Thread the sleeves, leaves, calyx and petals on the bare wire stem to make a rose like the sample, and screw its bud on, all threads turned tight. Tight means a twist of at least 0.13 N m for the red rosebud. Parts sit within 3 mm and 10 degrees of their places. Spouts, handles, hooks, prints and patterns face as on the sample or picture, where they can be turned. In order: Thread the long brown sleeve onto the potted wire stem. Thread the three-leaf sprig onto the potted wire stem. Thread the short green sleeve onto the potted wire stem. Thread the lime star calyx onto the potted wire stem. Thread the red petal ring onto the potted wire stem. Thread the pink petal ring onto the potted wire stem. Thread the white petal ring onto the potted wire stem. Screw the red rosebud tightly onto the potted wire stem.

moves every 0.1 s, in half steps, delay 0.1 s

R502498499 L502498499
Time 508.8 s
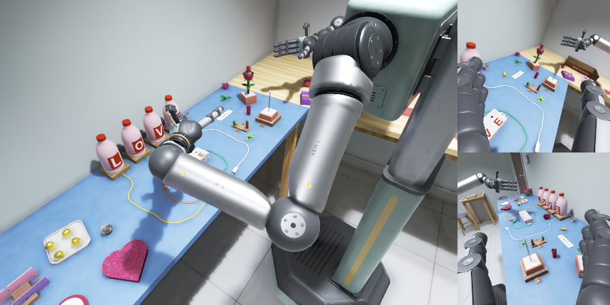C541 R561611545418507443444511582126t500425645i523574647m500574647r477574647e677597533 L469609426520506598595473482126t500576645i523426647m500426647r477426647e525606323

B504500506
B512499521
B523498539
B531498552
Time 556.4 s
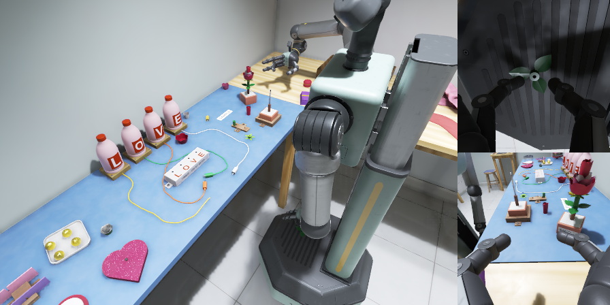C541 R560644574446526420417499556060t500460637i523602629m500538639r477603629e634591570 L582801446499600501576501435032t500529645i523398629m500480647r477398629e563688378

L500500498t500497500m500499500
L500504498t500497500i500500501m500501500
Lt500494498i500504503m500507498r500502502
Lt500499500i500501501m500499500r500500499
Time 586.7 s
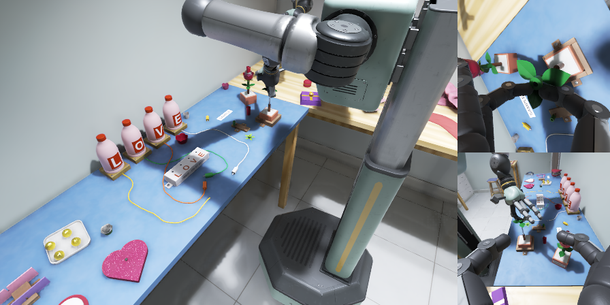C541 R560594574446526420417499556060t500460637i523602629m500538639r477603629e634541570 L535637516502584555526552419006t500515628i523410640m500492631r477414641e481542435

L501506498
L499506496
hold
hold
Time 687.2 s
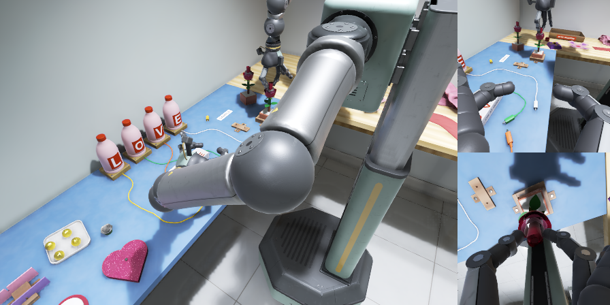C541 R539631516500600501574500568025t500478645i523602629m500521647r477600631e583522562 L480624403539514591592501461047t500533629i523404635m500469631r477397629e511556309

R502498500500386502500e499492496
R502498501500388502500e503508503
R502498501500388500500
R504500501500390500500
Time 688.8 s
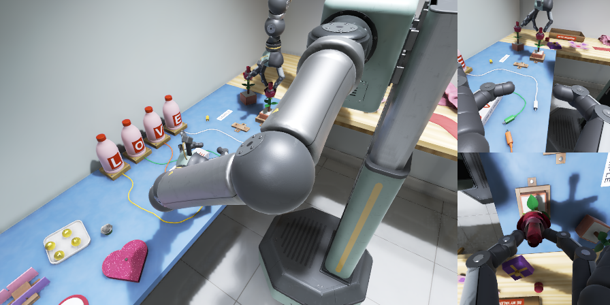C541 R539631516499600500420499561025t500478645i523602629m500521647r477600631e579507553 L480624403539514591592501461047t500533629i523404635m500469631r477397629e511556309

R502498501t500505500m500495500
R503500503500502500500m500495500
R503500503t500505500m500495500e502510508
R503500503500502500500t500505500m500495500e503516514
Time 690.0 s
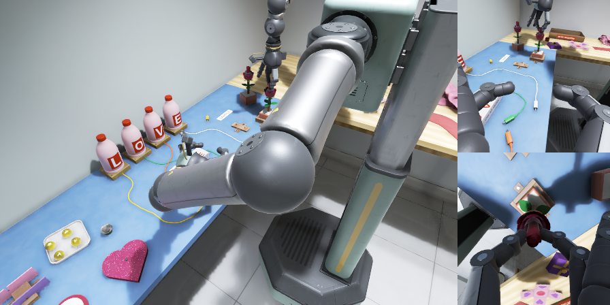C541 R539631516500600501486499599013t500483645i523591639m500514646r477590639e583521562 L480624403539514591592501461047t500533629i523404635m500469631r477397629e511556309

R500498502500614502500i500499501r500498501
R502498501500614502500
R504498501498614500500e503510503
R502498501498612500500r500497502
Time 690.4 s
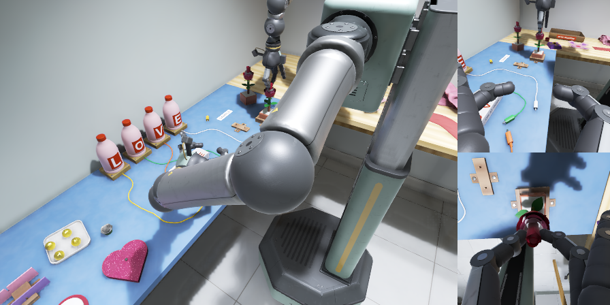C541 R539631516499600501565500576013t500483645i523589640m500514646r477588640e583524563 L480624403539514591592501461047t500533629i523404635m500469631r477397629e511556309

R502498501500614500500r500496502
R502498500500614500500e499506502
R502498500500614500500
R502498501500614500500r500497501e498506500
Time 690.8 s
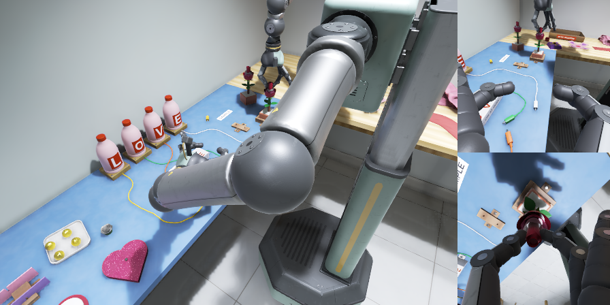C541 R539631516500600501600500501013t500483645i523588641m500514646r477584642e584526564 L480624403539514591592501461047t500533629i523404635m500469631r477397629e511556309

R502498501500614502500
R502498501500614502500r500496502
R502498501498614500500r500496502e503506503
R502498501498614500500
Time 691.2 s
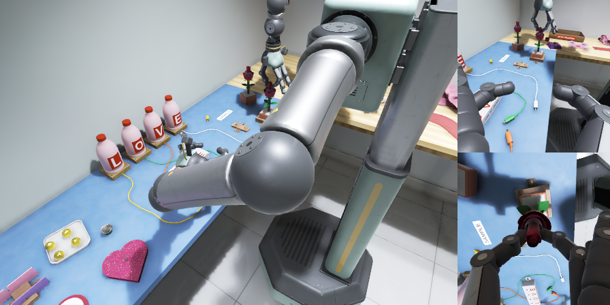C541 R539631516500600501567501426013t500483645i523588641m500514646r477581644e584528565 L480624403539514591592501461047t500533629i523404635m500469631r477397629e511556309

R502498501500614500500e500494498
R504498501500614500500
R504498499500612500500e500500500
R504498499500612500500
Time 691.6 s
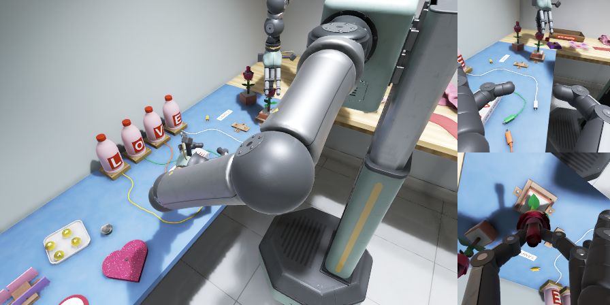C541 R539631516500600500488500401013t500483645i523588641m500514646r477578645e584528565 L480624403539514591592500461047t500533629i523404635m500469631r477397629e511556309

R502498501500614500500
R502498501500614502500e500506502
R502498501500614502500
R504498501500612500500
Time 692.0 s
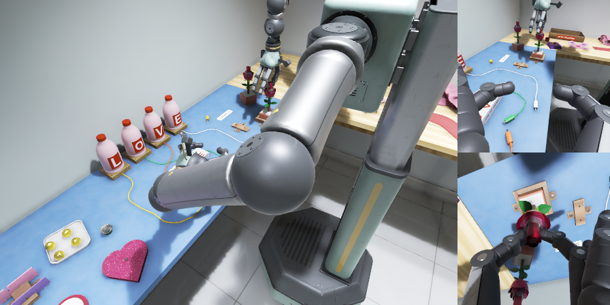C541 R539631516499600501418500443013t500483645i523588641m500514646r477578645e584529565 L480624403539514591592501461047t500533629i523404635m500469631r477397629e511557308

R502498501498606500500e500506502
R502498501500586500500
R502498501500562500500
R502498500500534500500
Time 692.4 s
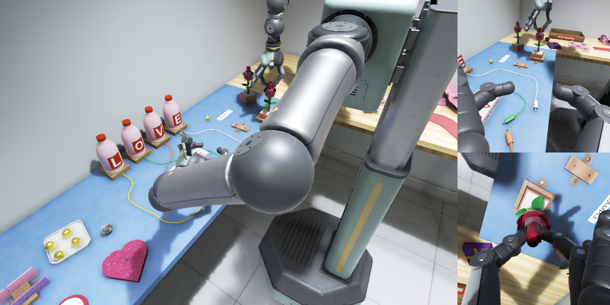C541 R539631516499600500400499509013t500483645i523588641m500514646r477578645e584531566 L480624403539514591592501461047t500533629i523404635m500469631r477397629e511556309

hold
hold
R504498501
Rt500512495i500501500m500482492
Rt500504499m500494498
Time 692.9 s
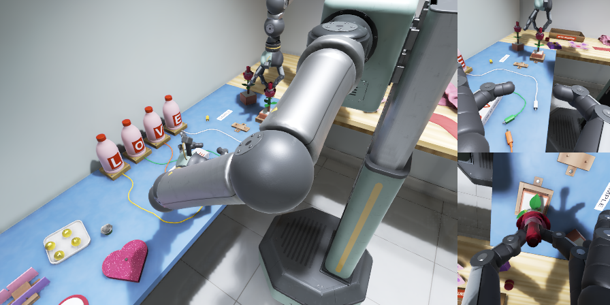C541 R539631516500600501405500530013t500483645i523588641m500514646r477578645e584531566 L480624403539514591592501461047t500533629i523404635m500469631r477397629e511556309

R502498501500498500500t500499500m500501500
hold
R502498501500494500500t500499500i500499501
R502500501500474500500i500498502m500501500
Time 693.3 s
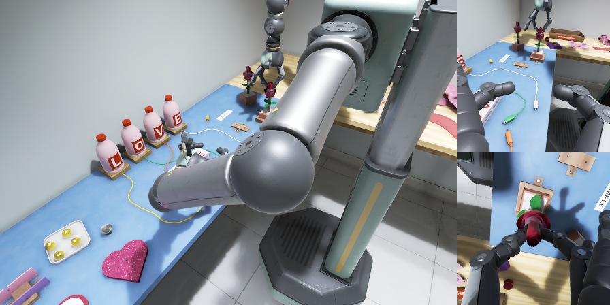C541 R539631516500600501404500529017t500482645i523588640m500516647r477578645e584531566 L480624403539514591592501461047t500533629i523404635m500469631r477397629e511556309

R502500500500448500500t500497500i500499501m500502500
R504500499500422500500t500496499m500504499e497494497
R504498499500400500500i500501499m500503499
R502498501500390500500t500498500i500507495m500502500r500510495e502490500
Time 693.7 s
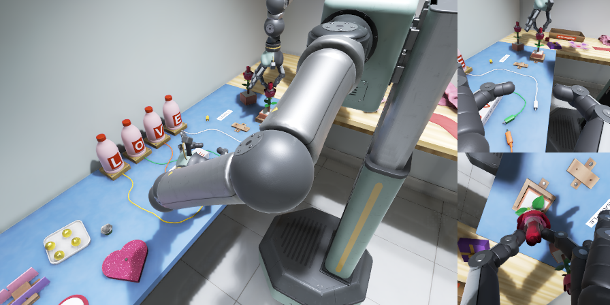C541 R539631516500600501400500493021t500480645i523587641m500518647r477578645e584531566 L480624403539514591592501461047t500533629i523404635m500469631r477397629e511556309

R502498501500386500500i500506496r500514492
R502500501500386500500i500513490r500518488e500488498
R502500500500386500500i500509493r500515489
R502498500500386500500r500511492
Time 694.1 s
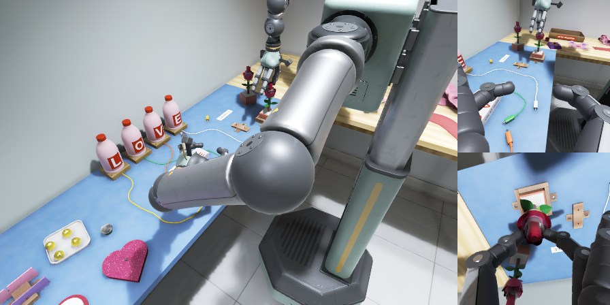C541 R539631516500600501438500421025t500477645i523592638m500520647r477590639e584529565 L480624403539514591592501461047t500533629i523404635m500469631r477397629e511556309

R502498501500386500500e497490495
R502498501500388500500i500504497r500504497
R502500500500386500500
R504500499500386500500i500504497e497492497
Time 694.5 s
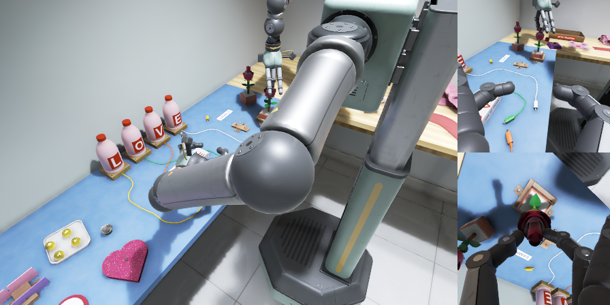C541 R539631516500600500518500402025t500477645i523596635m500520647r477602630e584527564 L480624403539514591592501461047t500533629i523404635m500469631r477397629e511556309

R504500501500386502500i500504496
R502498501500386502500i500504496e499488496
R502498500500388500500
R502498500502388500500
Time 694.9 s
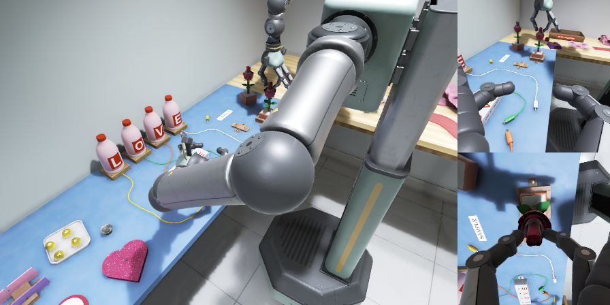C541 R539631516499600500586501449025t500477645i523600631m500520647r477603629e584525564 L480624403539514591592501461047t500533629i523404635m500469631r477397629e511556309

R502500501500386500500e497492495
R502500501500386500500
R502498500500386502500
R504500499500386500500e497490495
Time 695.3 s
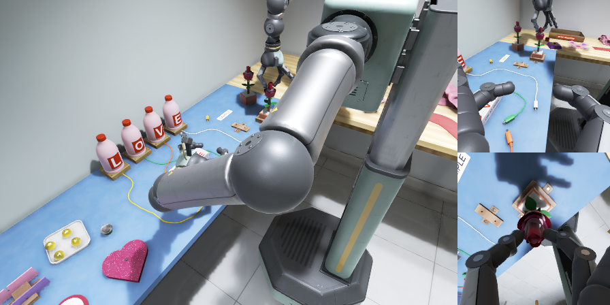C541 R539631516500600500595500530025t500477645i523602629m500520647r477603629e583523563 L480624403539514591592500461047t500533629i523404635m500469631r477397629e511556309

R504500501500388500500
R502498501500388500500
R502498501500388502500e500508502
R502500501500386502500
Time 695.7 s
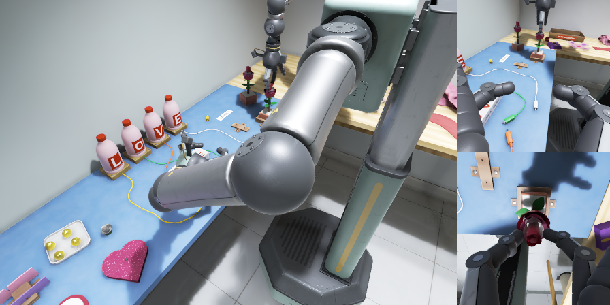C541 R539631516500600500540500592025t500477645i523602629m500520647r477603629e583521562 L480624403539514591592501461047t500533629i523404635m500469631r477397629e511556309

R504500501500386500500
R504498499500388500500
R502498500500398500500
R502498501500426500500
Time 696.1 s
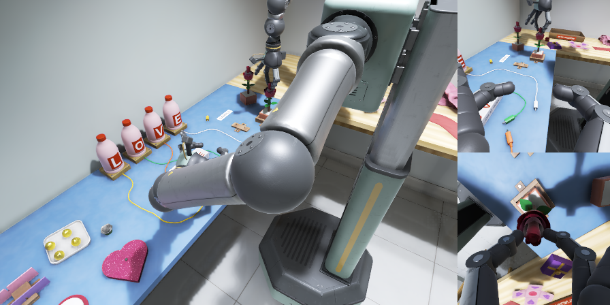C541 R539631516500600500458500591025t500477645i523602629m500520647r477603629e583522563 L480624403539514591592501461047t500533629i523404635m500469631r477397629e511556309

R502498501500458500500e497490495
R502500500500474500500e490476486
R502502491500476500500e471424452
R503500497500482500500e466392424
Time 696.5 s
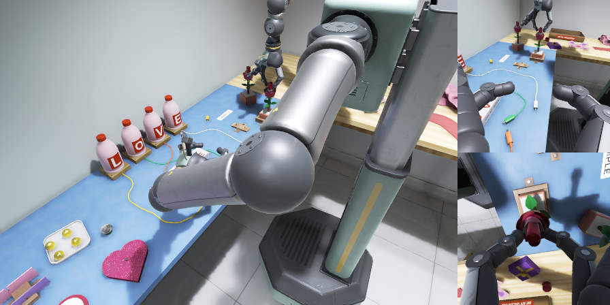C541 R539631516500600500425500567025t500477645i523602629m500520647r477603629e582519561 L480624403539514591592501461047t500533629i523404635m500469631r477397629e511556309

Re480428445
R505496503
hold
hold
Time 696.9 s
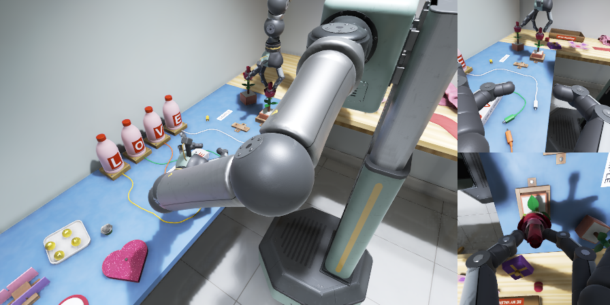C541 R539631515500600501420499560025t500477645i523602629m500520647r477603629e578505551 L480624403539514591592501461047t500533629i523404635m500469631r477397629e511556309

R502500501
Rt500501500m500499500
Rt500504500m500495500
R500498502t500505500
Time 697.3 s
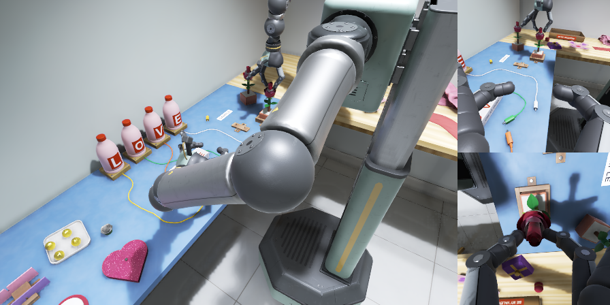C541 R539631516500600500420500561025t500478645i523602629m500520647r477603629e578505551 L480624403539514591592501461047t500533629i523404635m500469631r477397629e511556309

R501500504500502502500t500505500m500495500e502510510
Rt500505500m500495500e506516515
R503500503500502500500t500501499m500498499e506516515
R502500501500504500500t500507497i500497503m500489495r500498501e503518514
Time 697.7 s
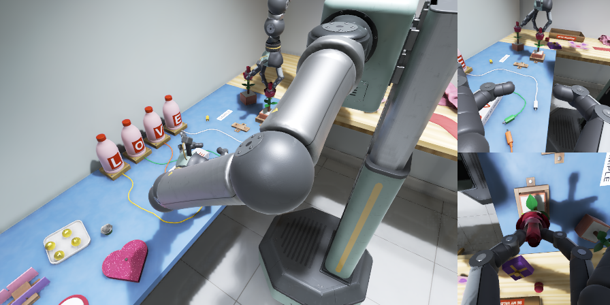C541 R539631516499600501421499561017t500481645i523602629m500516647r477603629e579507553 L480624403539514591592501461047t500533629i523404635m500469631r477397629e511556309

R502500501500520500500t500512495i500495504m500480491r500495504e508532523
R502498500500544500500t500516494i500494505m500476489r500494505e513552536
R502498501500574500500t500515494i500494505m500478490r500494505e518574545
R503498503500598500500t500516494i500494505m500478490r500494505
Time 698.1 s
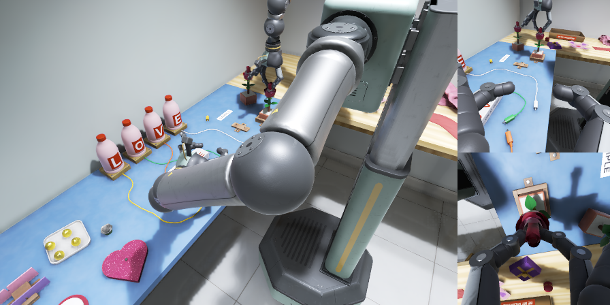C541 R539631516500600501428499569014t500482644i523599632m500514646r477599632e581514558 L480624403539514591592500461047t500533629i523404635m500469631r477397629e511556309

R503498503500608500500i500493505r500494505
R502498500500612502500i500493505r500493505
R502498500500612502500t500515494i500493504r500493504
R502498500500612500500i500493504m500477489r500497502
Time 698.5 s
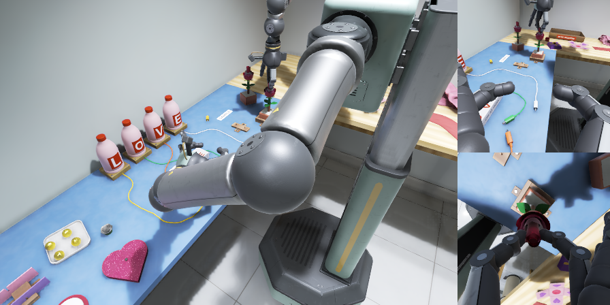C541 R539631516500600501503499600013t500483644i523591638m500514646r477592638e583522562 L480624403539514591592501461047t500533629i523404635m500469631r477397629e511556309

R502498501498614500500i500493504r500496502
R502498501498614500500i500493504r500495503e500508502
R502498501500616500500i500494503r500496502
R502498501500614500500r500496502
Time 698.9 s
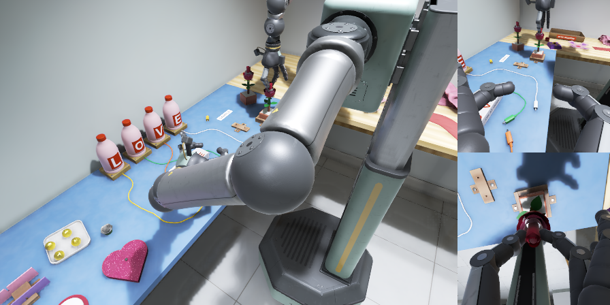C541 R539631516499600500577500564013t500483644i523583643m500514646r477586641e584525564 L480624403539514591592501461047t500533629i523404635m500469631r477397629e511556309

R502500500500612500500e499508502
R502500500500614500500i500498501r500497501
R502498501500614500500
R503498503499612502500r500497501e505508503
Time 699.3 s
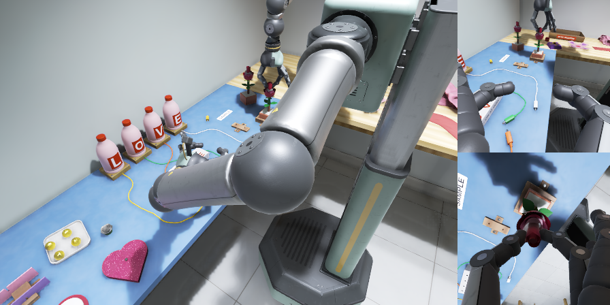C541 R538631516500600501599500484013t500483644i523579645m500514646r477582643e583527564 L480624403539514591592501461047t500533629i523404635m500469631r477397629e511556309

R502498501499612502500r500497501
R504498501500614500500e498498499
R502500501500614500500e495494495
R502500501500614500500
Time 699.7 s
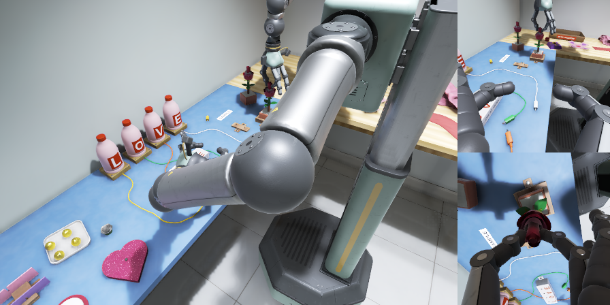C541 R539631516500600500553501415013t500483644i523578645m500514646r477578645e584528565 L480624403539514591592501461047t500533629i523404635m500469631r477397629e511556309

R502498501500614500500
R502500501500614500500e499506502
R502500501500614502500
R504498501500614502500
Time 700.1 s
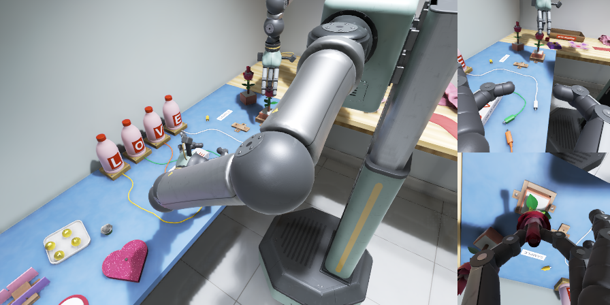C541 R538631516500600501472500404013t500483644i523578645m500514646r477578645e584529565 L480624403539514591592501461047t500533629i523404635m500469631r477397629e511556309

R504498501498614500500e502508501
R502500501498614500500
R502498501500610500500
R502498501500610500500e498504500
